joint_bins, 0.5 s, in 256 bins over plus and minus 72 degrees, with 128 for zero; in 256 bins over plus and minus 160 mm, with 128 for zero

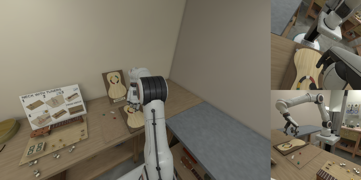R joints 16 27 85 -29 108 148, 574 -145 121, 28 -3 -96, -90 35 -27, 36, tips 19 27 166, 21 107 167, 9 62 105, -14 58 93, -30 56 84. Torso joints 522. Base. Camera 21 118 726, 74 -35 -58, -43 -90 0

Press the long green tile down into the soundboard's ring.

125 107 152 129 114 121 70 130 127 128 128 128 128 128 128 128 128 128 128 128 128 128 128 128 128 128
